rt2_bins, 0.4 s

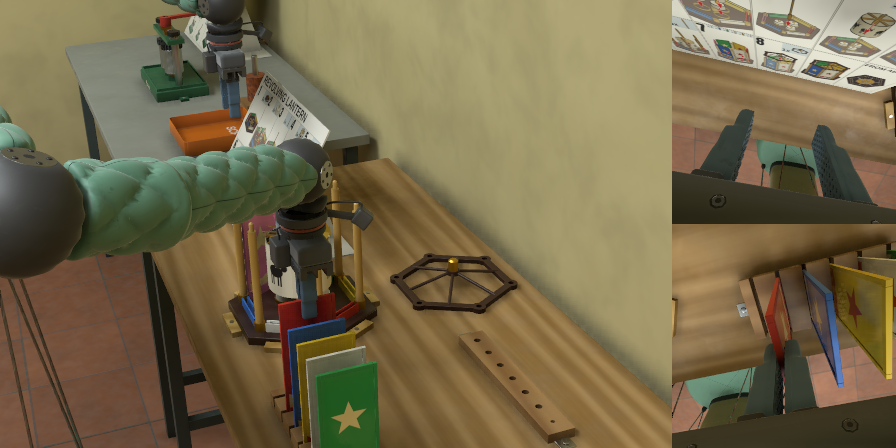R 541 -457 194, 0 0 -100, 0 -100 0, 4. L 607 223 272, 0 0 -100, 0 -100 0, 50. Base. Camera 192 -1670 920, 28 86 -43, 94 -33 -4

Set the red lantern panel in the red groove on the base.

0 144 157 191 128 127 145 255 128 128 128 128 128 128 138 128 128 128
